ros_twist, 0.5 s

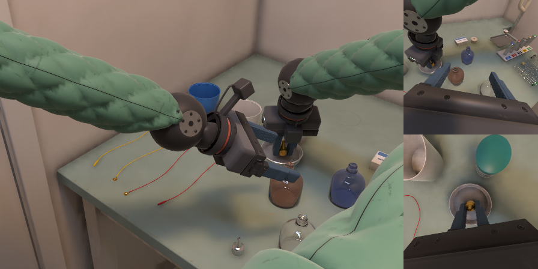R 770 -706 25, 24 -7 -97, -26 -97 0, 21. L 599 -601 161, 0 -87 -49, -100 4 -8, 90. Camera 37 -273 660, 77 -25 -59, -30 -95 3

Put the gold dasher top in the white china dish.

right_twist: {linear: {x: -0.001, y: 0.000, z: -0.014}, angular: {x: 0.00, y: 0.00, z: 0.00}}
right_gripper: {position: 0.000}
left_twist: {linear: {x: -0.009, y: 0.001, z: 0.013}, angular: {x: 0.01, y: -0.01, z: -0.01}}
left_gripper: {position: 0.090}
